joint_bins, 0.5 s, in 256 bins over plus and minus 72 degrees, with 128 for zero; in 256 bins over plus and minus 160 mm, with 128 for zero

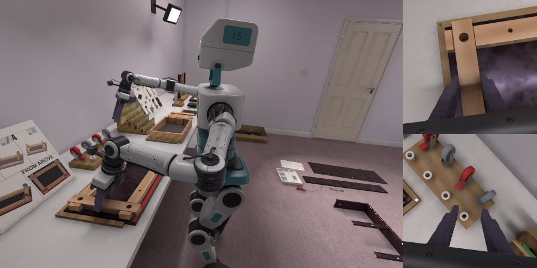R joints 93 30 -78 76 -96 83 15, 625 -137 170, 31 18 -93, 50 -86 0, 45. L joints 47 77 -48 106 -104 72 16, 487 414 37, 34 -6 -94, -18 -98 0, 39. Torso joints 347. Base. Camera 173 984 569, -5 -92 -39, -100 3 6

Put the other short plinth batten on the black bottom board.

128 128 128 128 128 128 128 91 128 128 128 128 128 128 128 108 128 128 128 128
